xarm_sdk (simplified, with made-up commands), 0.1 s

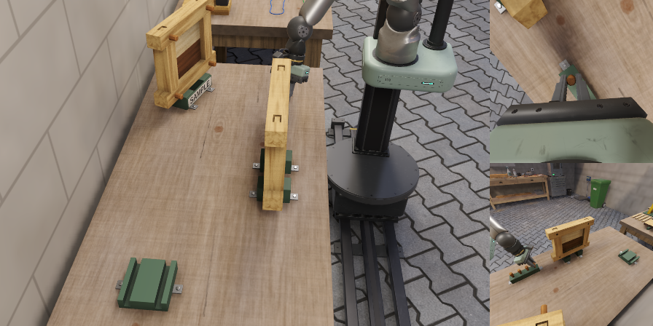R 429 -368 83, 30 -14 -94, -43 -90 0, 16. Base. Camera 1828 -258 1006, -75 -12 -65, -17 99 0
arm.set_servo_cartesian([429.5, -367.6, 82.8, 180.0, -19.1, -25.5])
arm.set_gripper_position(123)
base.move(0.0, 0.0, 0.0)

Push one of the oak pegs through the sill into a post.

arm.set_servo_cartesian([430.7, -367.1, 110.8, 179.9, -19.2, -25.5])
arm.set_gripper_position(0)
base.move(0.2, 0.1, 0.0)
